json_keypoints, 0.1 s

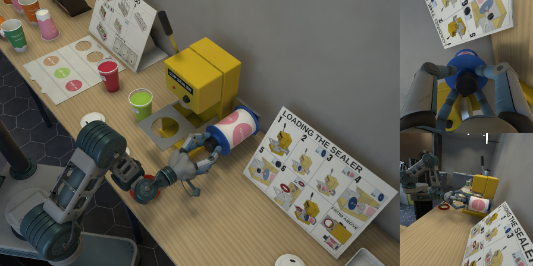R 567 289 170, 66 75 0, -66 58 -47, 62, tips 0 -40 157, 40 0 158, 0 41 158, -40 0 158. Base. Camera 624 -417 1150, -8 61 -79, 99 14 1
{"arm": {"points": [488.1, 198.9, 169.8, 594.1, 265.7, 188.9, 539.9, 312.9, 150.2], "thumb": [0.0, -40.2, 157.4], "index": [40.4, 0.0, 157.8], "middle": [0.0, 40.5, 157.8], "ring": [-40.4, 0.0, 157.7]}, "base": [0.0, 0.0, 0.000]}

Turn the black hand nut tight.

{"arm": {"points": [488.0, 199.1, 169.9, 584.7, 274.2, 202.9, 549.5, 304.6, 135.9], "thumb": [0.0, -40.3, 157.5], "index": [41.0, 0.0, 157.6], "middle": [0.0, 40.4, 157.9], "ring": [-40.3, 0.0, 157.8]}}
